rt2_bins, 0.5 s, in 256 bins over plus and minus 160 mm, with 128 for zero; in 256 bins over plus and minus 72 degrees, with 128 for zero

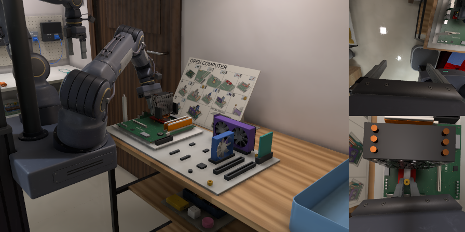R 532 86 825, -1 -38 -93, -99 -10 5, 15. L 315 348 1073, 0 0 -100, 0 -100 0, 110. Base. Camera -345 -1014 1315, 63 70 -34, 74 -67 0

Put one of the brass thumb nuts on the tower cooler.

0 128 128 128 128 128 128 186 128 128 128 128 128 128 0 128 128 128
